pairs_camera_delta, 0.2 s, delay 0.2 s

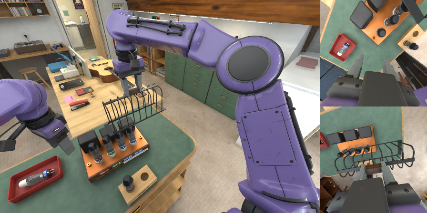R -107 -65 509, 0 77 64, 81 -37 45, 44. L -331 136 440, 0 77 64, 92 25 -30, 58. Base. Camera 647, 0 -77 -63

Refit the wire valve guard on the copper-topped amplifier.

R: position x=-95 y=+54 z=-40 rotation rx=+0.0 ry=-0.2 rz=+0.1 grip=-10 | L: position x=-78 y=+36 z=-63 rotation rx=-0.6 ry=+0.0 rz=+0.1 | base forward=+0 left=+0 turn_left=+0.0
